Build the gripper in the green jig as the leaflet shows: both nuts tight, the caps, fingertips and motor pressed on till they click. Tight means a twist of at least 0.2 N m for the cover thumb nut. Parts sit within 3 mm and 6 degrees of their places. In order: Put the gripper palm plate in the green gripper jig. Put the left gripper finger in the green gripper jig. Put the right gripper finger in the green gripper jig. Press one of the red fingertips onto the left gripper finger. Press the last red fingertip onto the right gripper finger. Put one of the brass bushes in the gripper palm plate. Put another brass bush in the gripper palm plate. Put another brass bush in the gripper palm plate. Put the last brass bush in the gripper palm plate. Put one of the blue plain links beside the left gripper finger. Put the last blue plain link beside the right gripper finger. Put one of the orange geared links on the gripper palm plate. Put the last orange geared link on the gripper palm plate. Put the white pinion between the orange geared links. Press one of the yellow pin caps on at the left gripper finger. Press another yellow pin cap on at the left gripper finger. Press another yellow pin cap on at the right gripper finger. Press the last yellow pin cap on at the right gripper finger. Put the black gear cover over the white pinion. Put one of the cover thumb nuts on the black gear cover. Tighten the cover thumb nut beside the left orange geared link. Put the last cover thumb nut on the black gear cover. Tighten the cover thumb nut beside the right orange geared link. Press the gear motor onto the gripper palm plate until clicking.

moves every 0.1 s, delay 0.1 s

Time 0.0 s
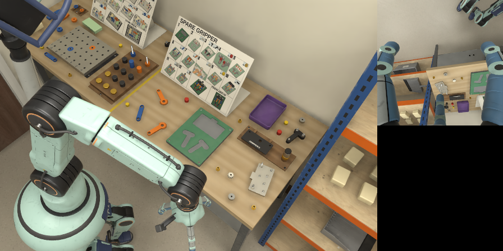C555 R504745339501600500482500598142t500418647i571541647m429541647e428653371

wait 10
B501501503
B504505509
B508511518
B513516527
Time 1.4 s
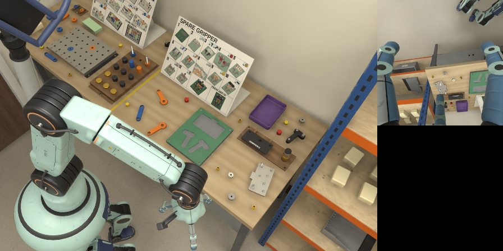C555 R505745342501600500480500598142t500418647i571541647m429541647e429653373

B517521537
B519525544
B522529551
B524532556
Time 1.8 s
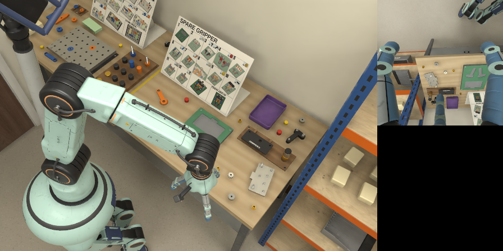C555 R514745365501600500468500595142t500418647i571541647m429541647e434653385

B526535560
B528538564
B528538565
B528538566
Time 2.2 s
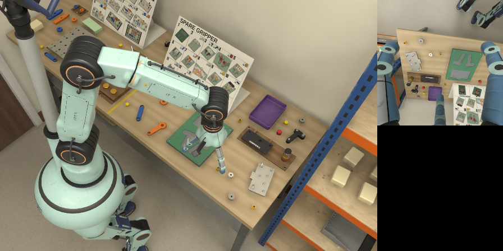C555 R523745403501600500451500587142t500418647i571541647m429541647e440653407

B527537564
B527536563
B526535560
B523532555
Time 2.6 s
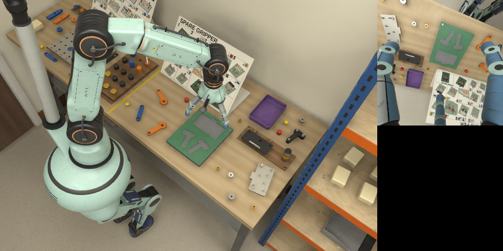C555 R523745444501600500435501576142t500418647i571541647m429541647e441653432

B521528549
B518524542
B515519534
B512515527
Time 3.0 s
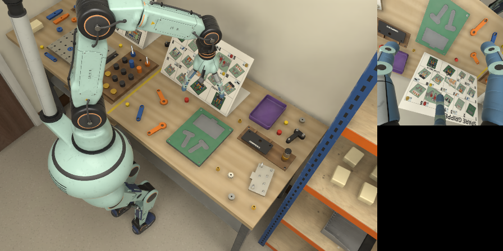C555 R519745473501600500425501566142t500418647i571541647m429541647e439653450

B508509517
B504504507
hold
hold
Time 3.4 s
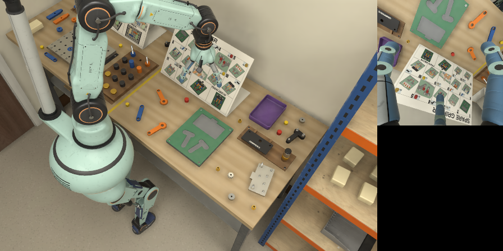C555 R517745482501600500422501563142t500418647i571541647m429541647e438653457

hold
hold
R507506492500504500500t500503500i497498500m503498500
R515512481500509500500t500512500i490494500m510494500
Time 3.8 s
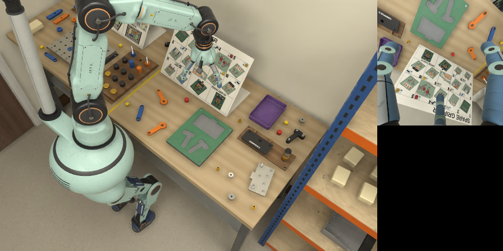C555 R517745481501600500423500564142t500418647i571541647m429541647e438653457

R524519470500513500500i490494500m510494500
R529524462500517500500t500510499i491495499m509495499
R533527457500520500500t500507499i497498499m503498499
R535529454500521500500t500505500i496498500m504498500
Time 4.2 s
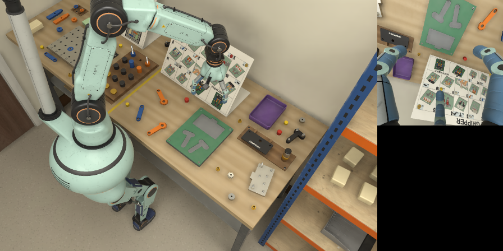C555 R528754467500600501438500579120t500432646i559534647m441534647e447656457

R536530453499521500500t500497501i495497501m505497501
R536529454499520499500t500506502i483490501m517490501
R536529454499521499500t500500501i498499500m502499500
R535529455499521499500t500511500i489494500m512494500
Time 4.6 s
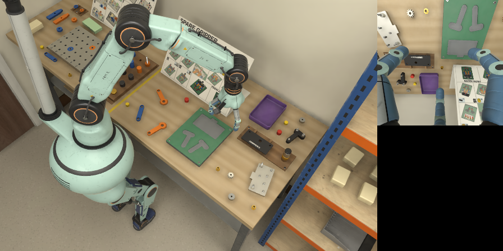C555 R544767447500600501466499594103t500435648i549528648m451528648e464664451

R536530454499521499500t500499499i508505499m492505499
R537530453500521499500
R536529454500521499500
R535529455499520500500
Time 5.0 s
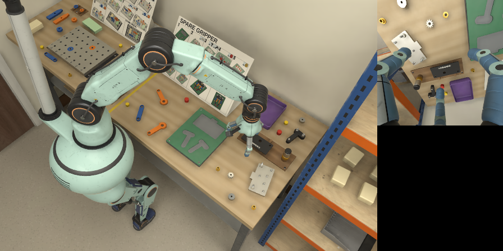C555 R559780427500600501497499600109t500436647i554531647m446531647e481677442

R535532455499521500500
R533536458499521499500
R525544469499520499500
R516549481499518499500
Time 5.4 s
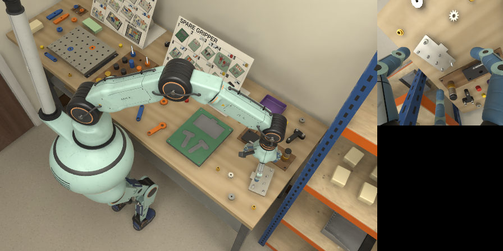C555 R574794408499600500527500596113t500436647i556532647m444532647e495696431

R508543491499513499500
R503532497500508499500
R500517500
hold
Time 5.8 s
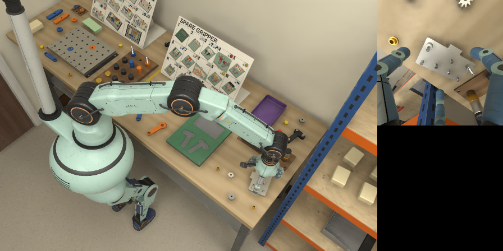C555 R576811405499600501543500590113t500436647i556532647m444532647e501711426

R500500501
hold
R500502500
R501511500
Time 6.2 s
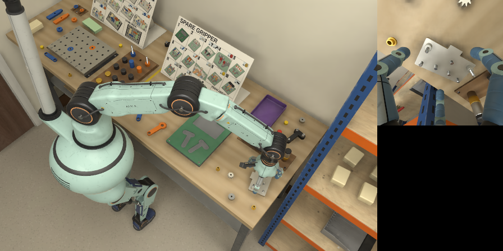C555 R577811405500600500543500590113t500436647i556532647m444532647e501711426

R502520501499499499500
R502525501
R500523501500500500500
R500514500
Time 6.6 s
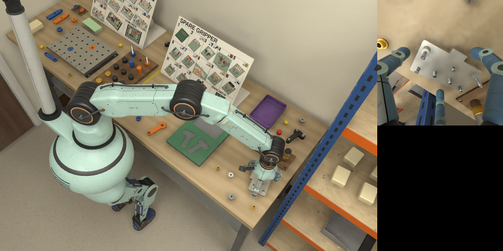C555 R577820405500600500542500591113t500436647i556532647m444532647e503716426

hold
R500500500
hold
Rt500507500i495497500m505497500
Rt500513500i490494500m510494500
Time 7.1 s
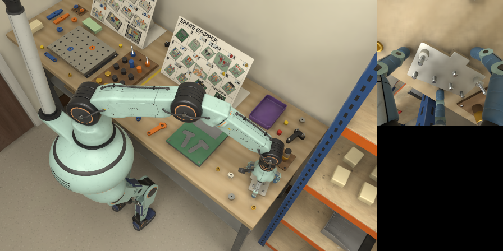C555 R577822405500600500543500590113t500436647i556532647m444532647e503718426

Ri490494500m510494500
Ri491495500m509494500
Rt500492499i501500500m504497500
Rt500497500i493496500m506497500
Rt500505500i485492499m514492499
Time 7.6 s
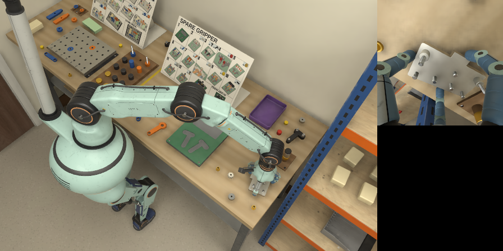C555 R577822405500600500543500591094t500445647i548528647m453527647e503718426

Rt500514499i478488497m520489497
Rt500512499
Rm520491497
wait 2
R500498500i480491497
R500487500
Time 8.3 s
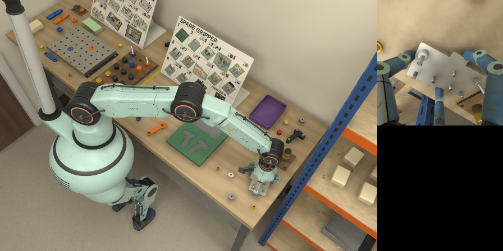C555 R577822405500600500543500591091t500445647i547525646m454524646e503718426

R499474502500502500500
R493464509500510500500
R485461519500520500500
R475470534500529500500
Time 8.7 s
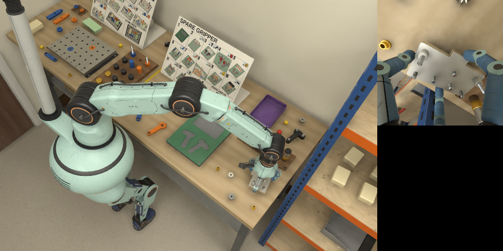C555 R576813407500600500548500588091t500445647i547525646m454524646e501710428

R466483546500534500500
R461492552500535500500m521492497
R460496553500536501500
R461499552500535501500
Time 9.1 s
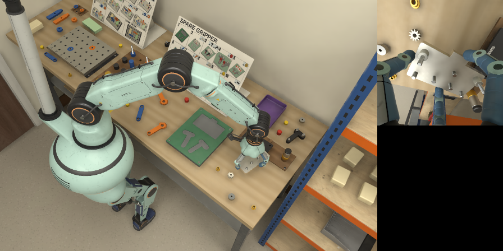C555 R563805425501600499583499555091t500445647i547525646m454524646e493691439

R461500552501536500500i479492497
R461499552501536500500
R461498551500535501500
R461499552500535501500
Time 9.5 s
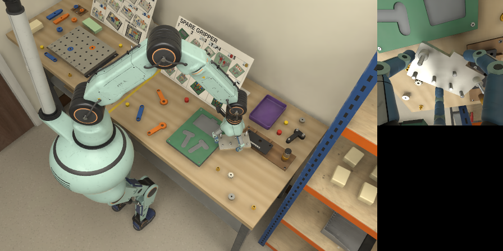C555 R546805448501600500600499504091t500445647i547525646m454524646e484680451

R462501552501535500500
R465509547501534500500
R470518539500531500500
R483523523500522500500
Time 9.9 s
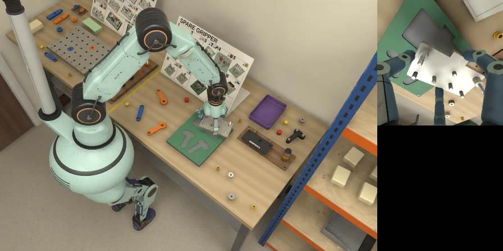C555 R529807470501600500589499454091t500445647i547525646m454524646e476675463

R494523509501512500500
R499516501t500509500i479493497m521493497
R501507499
R500501500500500500500
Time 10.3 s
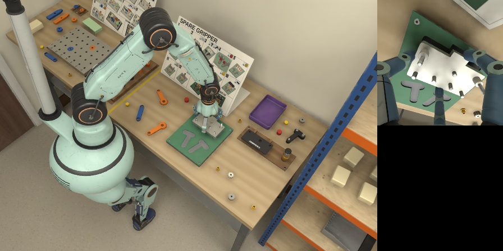C555 R524816476500600500577500436091t500445647i546525646m454525646e479679467

hold
hold
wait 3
R501501501
R501503502500500499500
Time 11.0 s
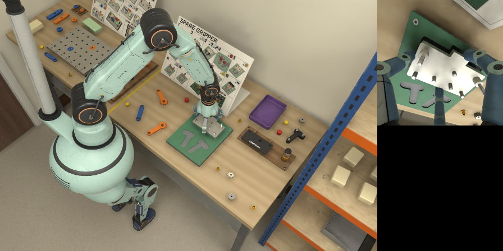C555 R524817476500600500577500436091t500445647i546525646m454525646e479680467

R501504502
R500503501m522494497
hold
R500500499
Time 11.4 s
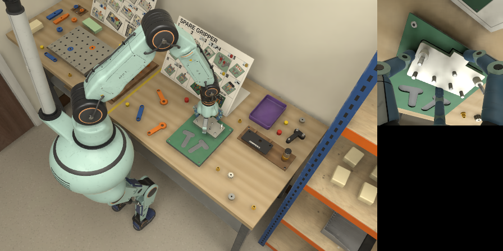C555 R525819477501600500577499436091t500445647i546525646m454525646e480681468

hold
hold
R499500500
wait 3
R500501500501500500500t500504500i489497499m511497499
Rt500499500i500500501m500499500
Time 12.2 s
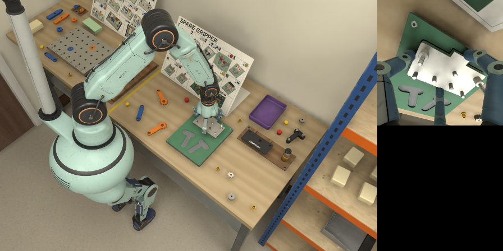C555 R525819477501600500577499436091t500446647i547526646m455525646e480681468

Rt500498500i502501500m498501500
Rt500496500i503502500m496502500
Rt500493500i505504500m493505500
Rt500495500i505505500m492506500
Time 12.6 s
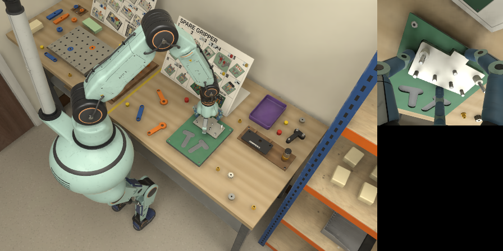C555 R525819477501600500577499436095t500443647i550527646m453526646e480681468

Rt500498500i503503500m492506500
Ri500501500m494505500
hold
hold
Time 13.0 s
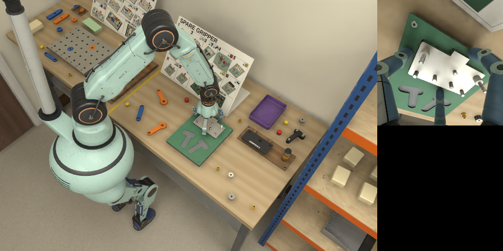C555 R525819477501600500577499436108t500439647i554530647m445532646e480681468

R500495500m500501501
R500487500m501500501
R500478500500500501500m503498500
R500472500m503497500
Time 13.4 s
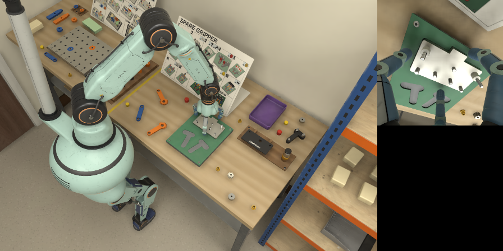C555 R525815477501600501577500436109t500439647i553530647m444533647e479679468

R500477501
R500489500
R500498500
hold
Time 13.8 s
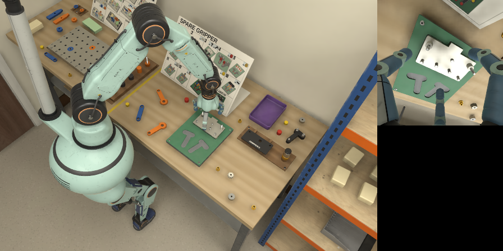C555 R524807477500600500577500436106t500439647i553530647m447531647e474674466

hold
R500488500499498500500t500510500i490494500m510495500
R499474501499495500500
R493461507500486500500t500509500i490494500m510494500
R484455515500475500500t500505500i490494497m510494498
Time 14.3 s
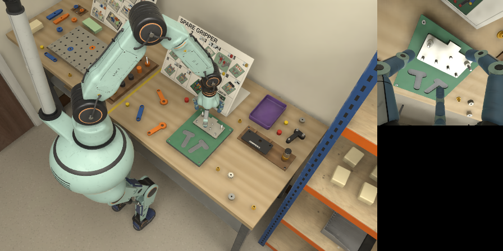C555 R525802477500600500579499438092t500446647i546527647m453527647e471671465

R471466528500469500500t500504500i490494494m510494495
R459481540500467500500t500504500i490494491m510494491
R454493546500467501500t500510495i488494489m512493488
R453499547499466501500t500512490i496498494
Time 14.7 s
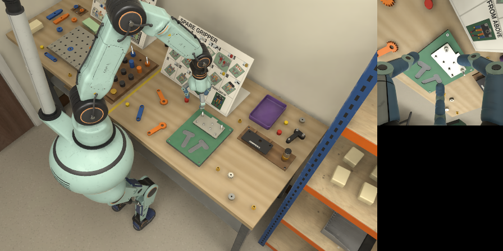C555 R513787488502600500597498477069t500452647i534519641m466520642e455662467

R453501547500466501500t500512489i497498495m503498495
R453501546500467501500t500510491i500500499m499500499
R452501546500467501500t500505500i495497497m503498498
R453501546500467501500t500496503i498499499m502499499
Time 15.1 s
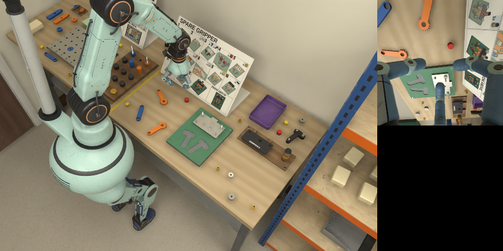C555 R492787509502600499596499528049t500467636i528516634m473516633e446659472

R453501547500466501500t500498499
R453501548500466501500t500503495
R455501549500467501500t500504496i496498498m504498498
R457501551500466501500t500503498i500500501m500500501
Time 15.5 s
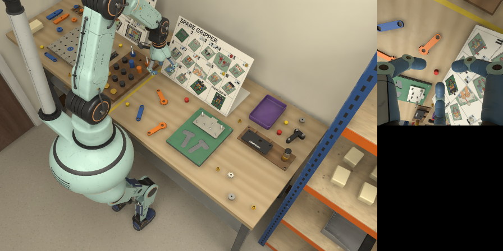C555 R471787529503600498571499571045t500467635i526515632m475515632e439660479

R465502555500467501500t500501499i497498499m503498499
R476502560500467501500i502501501m498501501
R491502565500466501500
R506501566500466501500
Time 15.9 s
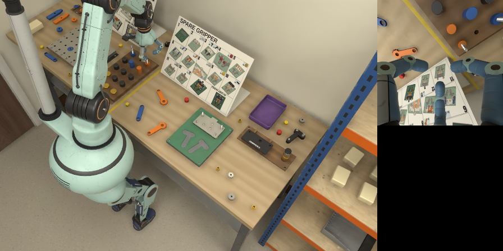C555 R456787553503600498528501596040t500470633i524514632m476513632e435666492

R521501563500467501500
R531501558500468501500
R537502555500467501500
R540505554500466500500
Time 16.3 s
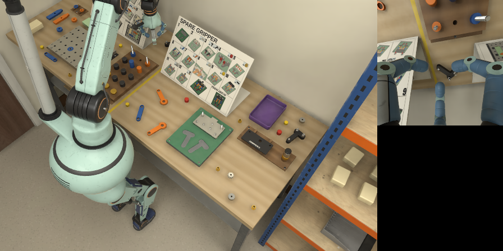C555 R463787580503600498478502597043t500470633i526515633m475514632e439680509

R538518549500467500500
R533532542500467500500
R521548526500468500500
R509555510500471499500
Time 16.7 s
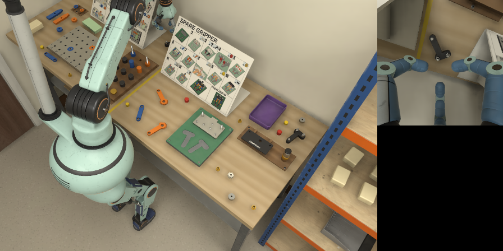C555 R478794601502600498433503574043t500470633i526515633m475515632e448707524

R502548502501479499500
R501534500501488500500
R501519499501495500500
hold
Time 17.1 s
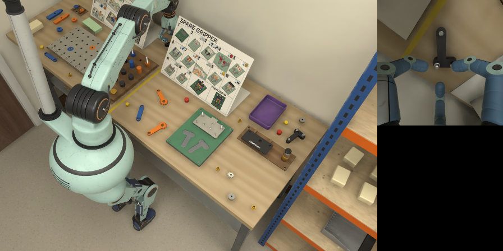C555 R480813603503600498413504549043t500470633i526515633m475515632e449721528

hold
hold
R498510502
R497519504500501500500
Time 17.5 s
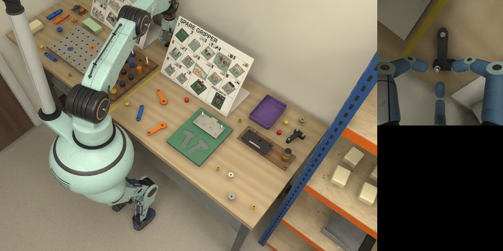C555 R481815603503600499412503548043t500470633i526515633m475515632e450721528

R498523503
R499521501
R500513500
hold
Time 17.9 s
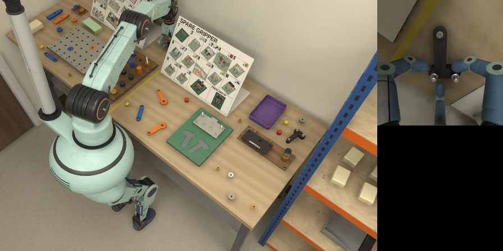C555 R480824604503600499413503548043t500470633i526515633m475515632e449728529

hold
hold
Rt500512500i490494500m510494500
Rt500504499i497498499m503498499
R500499500t500505497i493496496m507496496
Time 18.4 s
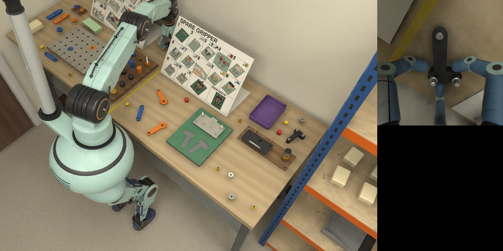C555 R480825604503600499413503548040t500472633i525514633m476514633e450729529

Rt500507496i489494493m510494493
hold
hold
Rt500506497i492497496m509494495
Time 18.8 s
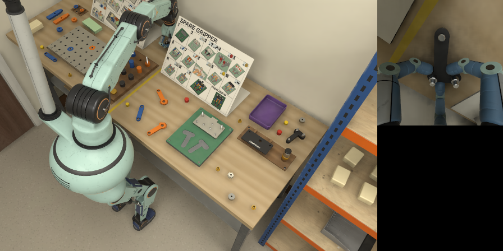C555 R480824604503600499413503548027t500478631i518509630m481511631e450729529

Ri492498496m510494494
R500493500
R500481500
R499464500500501500500t500506496m510493494
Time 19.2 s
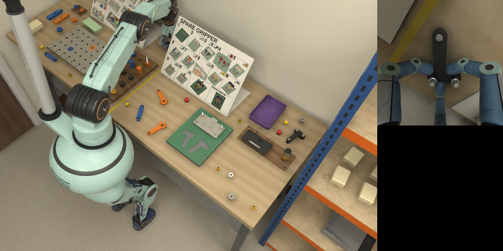C555 R480823604503600499413503548026t500479631i518508630m481511631e449728529

R497448498500502500500i491499496
R486446489500503500500
R469457476500504500500
R456474466499505500500
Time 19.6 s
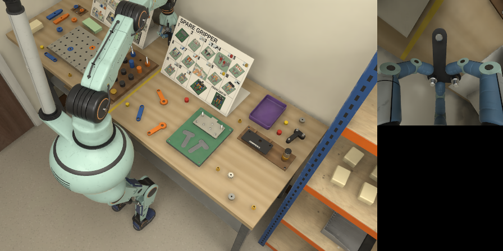C555 R477804602504600500414503551026t500479631i518508630m481511631e447712525

R449488460499505501500i491500495
R447497459499504501500
R446500458499504501500
R447500457499504501500
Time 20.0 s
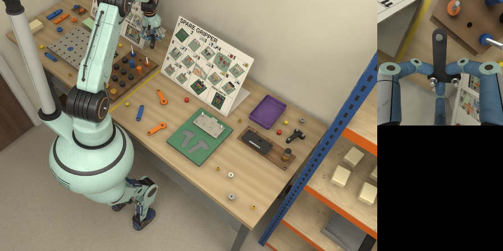C555 R456797586503600500418503557026t500479631i518508630m481511631e437687515

R449500455500504501500
R455500451500504501500
R466500445499504501500i491501496m510492494
R483499440499505501500
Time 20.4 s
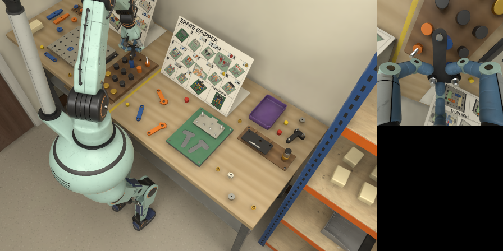C555 R434797566503600500421502561026t500479631i518508630m481512631e428673504

R502499436499505501500
R520500437499504501500
R534500444499504501500
R542500448499504500500
